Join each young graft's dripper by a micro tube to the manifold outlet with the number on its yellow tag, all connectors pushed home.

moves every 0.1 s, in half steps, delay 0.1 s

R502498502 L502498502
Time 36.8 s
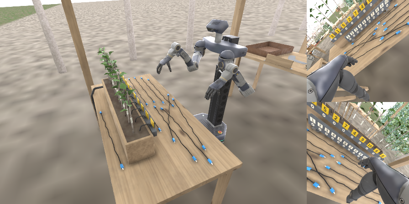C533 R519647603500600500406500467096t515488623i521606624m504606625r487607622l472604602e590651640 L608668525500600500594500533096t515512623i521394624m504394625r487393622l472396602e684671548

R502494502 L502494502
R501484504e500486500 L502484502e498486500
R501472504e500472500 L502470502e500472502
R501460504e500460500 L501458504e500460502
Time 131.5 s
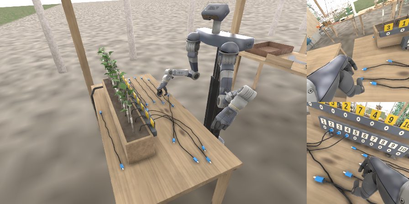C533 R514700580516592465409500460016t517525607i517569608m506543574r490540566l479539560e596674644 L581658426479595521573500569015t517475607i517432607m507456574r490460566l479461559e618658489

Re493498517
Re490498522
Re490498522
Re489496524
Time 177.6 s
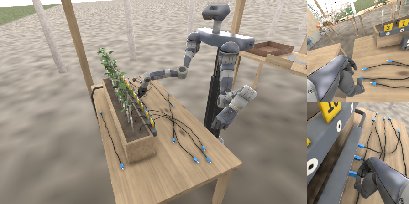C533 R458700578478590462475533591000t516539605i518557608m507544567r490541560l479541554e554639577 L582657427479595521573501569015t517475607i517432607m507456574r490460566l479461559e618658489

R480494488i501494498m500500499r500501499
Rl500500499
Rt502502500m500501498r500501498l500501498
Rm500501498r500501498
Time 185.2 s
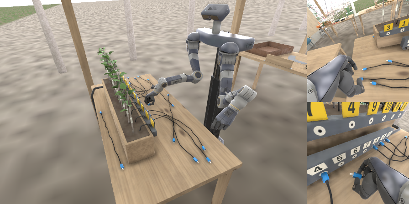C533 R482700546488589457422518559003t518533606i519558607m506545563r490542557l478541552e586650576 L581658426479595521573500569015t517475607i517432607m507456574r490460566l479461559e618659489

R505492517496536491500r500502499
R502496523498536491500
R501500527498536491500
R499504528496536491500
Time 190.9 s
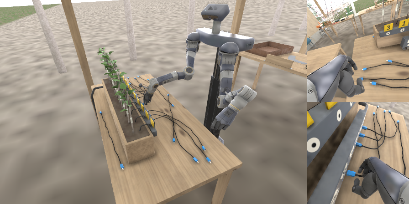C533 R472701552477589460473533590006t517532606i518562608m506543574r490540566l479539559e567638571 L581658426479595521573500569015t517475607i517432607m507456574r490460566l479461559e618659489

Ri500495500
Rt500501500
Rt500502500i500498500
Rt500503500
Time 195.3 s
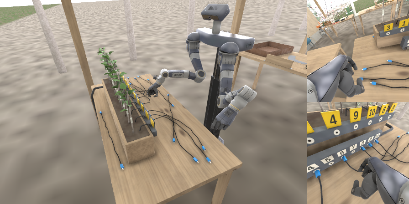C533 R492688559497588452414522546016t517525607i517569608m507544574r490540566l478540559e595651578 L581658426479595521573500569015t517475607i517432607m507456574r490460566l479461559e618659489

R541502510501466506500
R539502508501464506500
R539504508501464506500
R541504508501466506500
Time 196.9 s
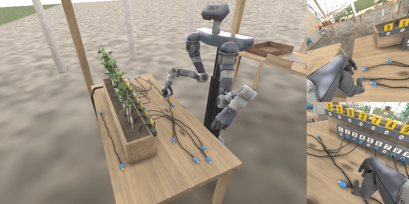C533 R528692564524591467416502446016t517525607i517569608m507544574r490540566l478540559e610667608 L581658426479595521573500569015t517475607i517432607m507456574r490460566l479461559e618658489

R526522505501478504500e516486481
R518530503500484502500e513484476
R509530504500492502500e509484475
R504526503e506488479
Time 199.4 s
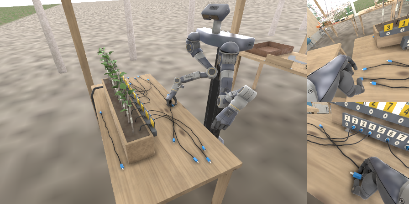C533 R534713557518592466412499452012t518528606i518566607m506543574r490540566l479539560e621649589 L581658426479595521573500569015t517475607i517432607m507456574r490460566l479461559e618658490

R502506502500500498500t499500501i500500501e507536548
R502504502t499504501i500496501e503518527
Re500500502
R502504502t500504500i501495500
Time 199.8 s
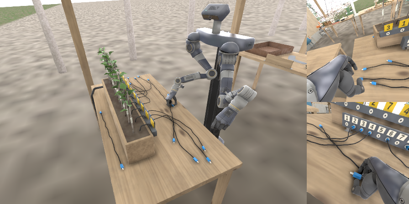C533 R534713557518592466412500452009t517530607i518565608m506543574r490540566l479539560e622653594 L581657426479595521573500569015t517475607i517432607m507456574r490460566l479461559e618658489

R504504503t500503500i501494500
hold
Rt500498500i500494500
Rt500501499i500496498m500500499r500500499
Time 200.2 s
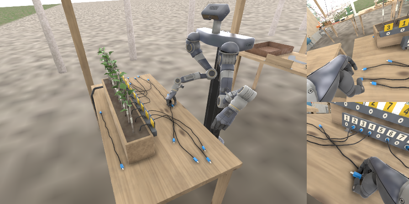C533 R534713557518592466412500452006t518532607i518562609m506543574r490540566l479539560e622653594 L581658426479595521573500569015t517475607i517432607m507456574r490460566l479461559e618658490

Rt500507496i501491495m501500497r500500497l501501498
R504498503500502498500t501514493i502487492l501500497
R504490503500504498500m500500497r500500497
R503478505500510498500i502489495m500500497r500500497l501500497
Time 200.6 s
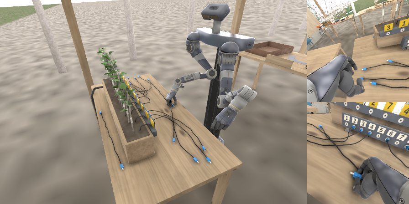C533 R534713557519592466412500453002t517533605i518558606m507543571r490540563l479539557e622652593 L581658426479595521573500569015t517475607i517432607m507456574r490460566l479461559e618658490

R502466502499518496500t501508497i501493497m500500497r500500497
R502460502499526496500t501504499i501496499m500500497r500500497l500500498
R500456502499532494500t501504498m500500497r500500497l500500498
R495458505497536493500i501495498m500500497l500500498
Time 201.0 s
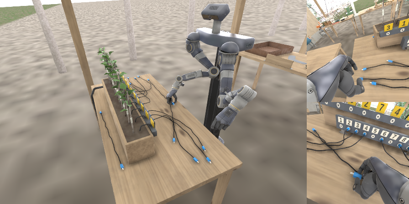C533 R534704557515591462404504471003t517533606i519559607m506543567r490540560l479539554e626642586 L581658426479595521573500569015t517475607i517432607m507456574r490460566l479461559e618658490

R486462508497536493500m500500497r500501497l500501498
R474470509500536492500
R463478511500536492500m500501498l500501499
R455486514497536493500
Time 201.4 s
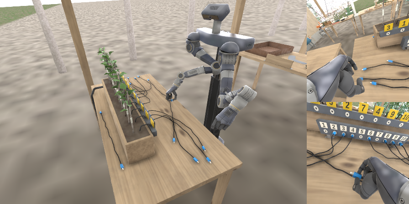C533 R530698558510590458401508495003t517533606i519559607m507543565r491541557l479540552e623628574 L581658426479595521573500569015t517475607i517432607m507456574r490460566l479461559e618658490

R449488512497536493500m500501498r499501499l500501499
R444490514499536494500
R444490516499536494500
R446492516499536494500r500502499l500501499e421430458
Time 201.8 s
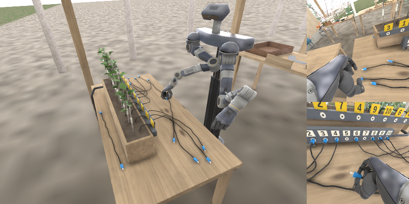C533 R516695561501589455404514525003t518533606i519559607m507545563r490542556l478541551e610616564 L581658426479595521573500569015t517475607i517432607m507456574r490460566l479461559e618658490

R446492514497538493500e417420464
R446494514497538493500e407420474
R446500516500536492500e399422484 Le500500500
R448504514500534492500e399428495
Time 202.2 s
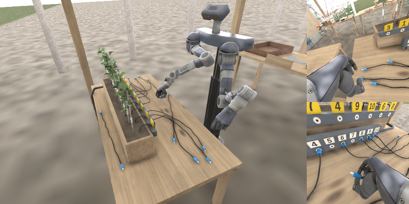C533 R504695564494589454416520551003t518533606i519559607m507545563r490543556l478542551e590600558 L581658426479595521573500569015t517475607i517432607m507456574r490460566l479461559e618658490

R453506513499532494500e401440505
R455508512499530496500e412454511
R457506510499528496500e446490508
R461506513499526496500e484536499
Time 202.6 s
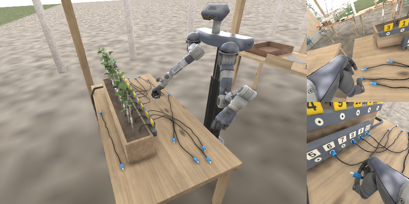C533 R494696565488588455429524567003t518533606i519559607m507545563r490543556l478542551e573591560 L581658426479595521573500569015t517475607i517432607m507456574r490460566l479461559e618659489

R460510517499528494500e507568493
R454512516499532494500
R448512514499534494500t500505497i501494497
R445510510499532494500t500507497i501493497
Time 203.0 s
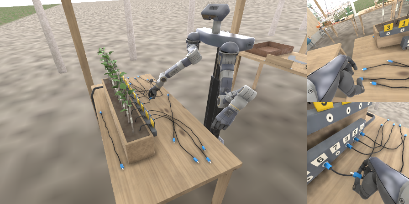C533 R482699568481589459450528582003t517533606i519559607m507545563r490543556l478542551e572605559 L581658426479595521573500569015t517475607i517432607m507456574r490460566l479461559e618658490

R446510504499526496500t500505497i501494497
R450510496498518498500t501507497i501493497
R458508494498510500500t501506497i501494497e459520514
R473504495498504500500t501504498i501495498e469510510
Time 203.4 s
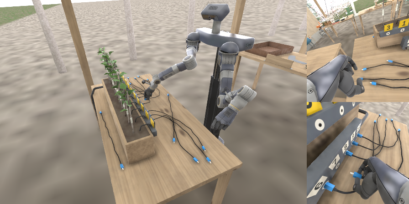C533 R471701567478589461463529588003t517533606i518559607m507545563r490543556l478542551e563613562 L581658426479595521573500569015t517475607i517432607m507456574r490460566l479461559e618658490

R485502495e482508507
R494500499
hold
hold
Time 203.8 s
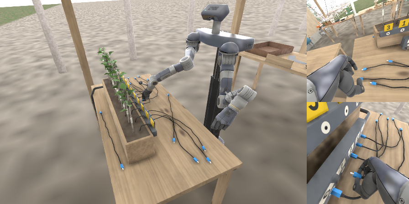C533 R469702566478589461463529588003t517533606i519559607m507545563r490543556l478542551e561614563 L581658426479595521573500569015t517475607i517432607m507456574r490460566l479461559e618659489

R488498498498502500500
R477498492
R475500491
R481500492
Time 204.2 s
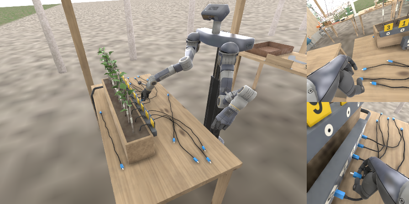C533 R465702565478589460464530588003t517533606i519559607m507545563r490543556l478542551e558615565 L581658426479595521573500569015t517475607i517432607m507456574r490460566l479461559e618659489

R487498495
R491498496
R490498498
R490498498
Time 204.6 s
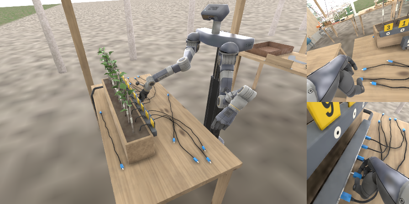C533 R462702563478589461464530588003t517533606i519559607m507545563r490543556l478542551e555617566 L581658426479595521573500569015t517475607i517432607m507456574r490460566l479461559e618659489

R493498497t501506497i501494497
Rt502507496i502492496
Rt502508496i502491495
Rt502509495i502490494
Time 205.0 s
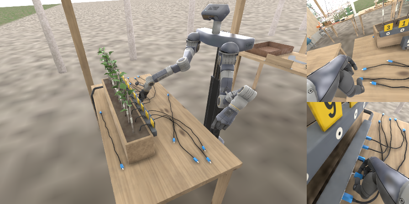C533 R462702563477589461465530589003t517534606i519559607m507545563r490543556l478542551e555617566 L581658426479595521573500569015t517475607i517432607m507456574r490460566l479461559e618659489

Rt502511495i502489494
Rt503519489i504481488m500500501r500499501l501500501
R496496499t505529479i507473478
R494496497t505530477i507472475
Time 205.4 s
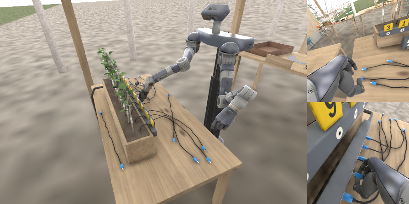C533 R461702563477589461465530589002t517535606i518558607m507545563r490542556l478542551e555617566 L581658426479595521573500569015t517475607i517432607m507456574r490460566l479461559e618659489

R491494494t506531476i508471475r500501500
R489494492m500500499
R485494491i508470474l500500499
R485494491t506528477
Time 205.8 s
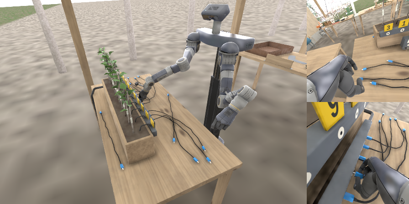C533 R461702562478589461465530589000t516537605i518560607m507545563r490543557l479542552e554618567 L581658426479595521573500569015t517475607i517432607m507456574r490460566l479461559e618659489

hold
R489492496498498502500
hold
hold
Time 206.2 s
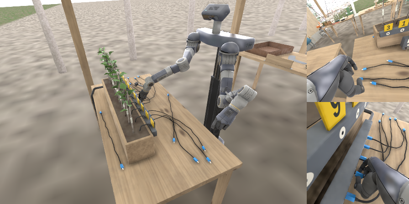C533 R461702562478589461466530589000t516538605i518560607m507545562r490543556l478542551e554618567 L581658426479595521573500569015t517475607i517432607m507456574r490460566l479461559e618659489

R494496499t504515491i504481490
R498498502t501500500i500499500
R500498502t500499500i500501500
Rt500498500i500503500
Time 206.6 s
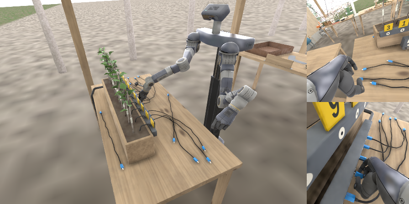C533 R461702562477589460465531589002t516536605i518561607m507545562r490543556l478542551e554618567 L581658426479595521573500569015t517475607i517432607m507456574r490460566l479461559e618659489

R505498505500502500500t500497500i500503500e496492499
R512498511498504498500t500494501i500504500m500499503r500499502l500499501e503488496
R519498516497506495500t500494501i499505500m500499506r500497504l500498505
R522496514499506496500t501496501r500498504l500499504
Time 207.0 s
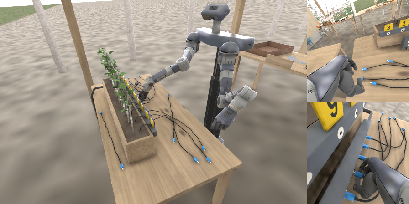C533 R462702563477589460467531589008t516532606i518564607m507544564r490543557l478541551e555616566 L581658426479595521573500569015t517475607i517432607m507456574r490460566l479461559e618659489

R520496512499508496500i499501500m500500506r500497504l501498504
R518498512498508498500i500499500m500500506r500498503l501499504
R511498508498504498500i500498500r500499503l501499504
Rm500500503
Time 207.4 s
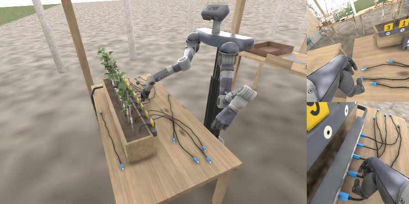C533 R466701565477589461473533591011t517529606i517566607m507543572r490539562l479539557e557615565 L581658426479595521573500569015t517475607i517432607m507456574r490460566l479461559e618659489

Rr500500502
Rr500500502l500500501
Rt500504500i500496500r500501502
hold
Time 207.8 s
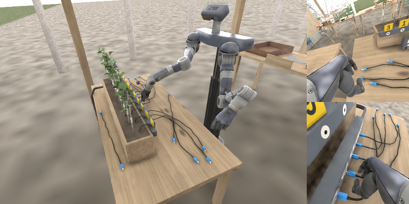C533 R466701565478589461473533590010t517530606i518565608m507543574r490539565l479539559e557615565 L581658426479595521573500569015t517475607i517432607m507456574r490460566l479461559e618659489

Rt500504500i500495500
Ri501495500
Rt500502500i500495500
Ri500496500
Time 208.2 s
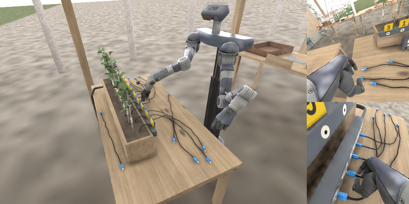C533 R466701565478589461473533590002t517534606i518558608m507543574r490540566l479539559e557615565 L581658426479595521573500569015t517475607i517432607m507456574r490460566l479461559e618659489

Rt500502500i500498500
Rt500503500
Rt501501499i501497499
Rt502507495i502491495m500500498r500500498l500501498
Rt500501499i500498499m500500501r499500500l501500500
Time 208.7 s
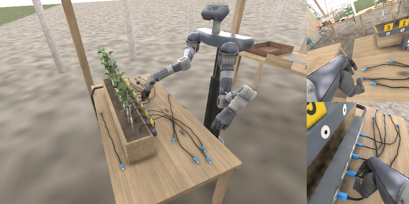C533 R466701565478589461473533590000t518536606i519556608m507543574r490540566l479539559e557615565 L581658426479595521573500569015t517475607i517432607m507456574r490460566l479461559e618659489

R500498502t500501501i499502501l500500501
R496498499i499503501r500500501
R492498498t500501501i499503501
R490496498
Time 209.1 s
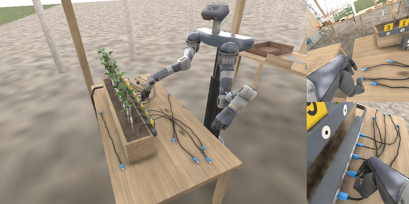C533 R466701565478589461473533590000t517537606i518557608m507543574r490540566l478539560e556615565 L581658426479595521573500569015t517475607i517432607m507456574r490460566l479461559e618659489

R487492495
R485490493i500499500
R480488490
R476490487t503498502
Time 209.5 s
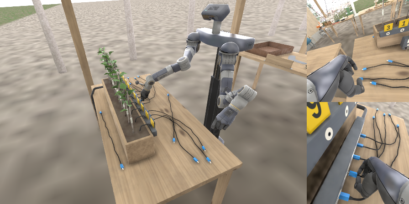C533 R465700564478590461474533591000t515539606i518559608m507543575r490540566l478539560e555616566 L581657427479595521573501569015t517475607i517432607m507456574r490460566l479461559e618659489

R474492487t504498502i501497499
R474492485t505497502i501496499
hold
Rt506496502i501495499
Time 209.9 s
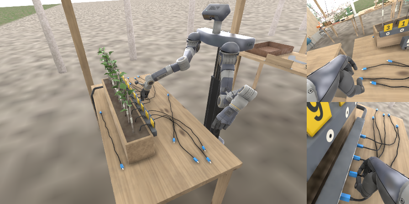C533 R464700565479590462475533591000t515539606i518559609m507543575r490540566l478539560e554616567 L582657427479595521573501569015t517475607i517432607m507456574r490460566l479461559e618659489

Rt507496502i501494498
R475492483
Rt507497502
Ri501495498
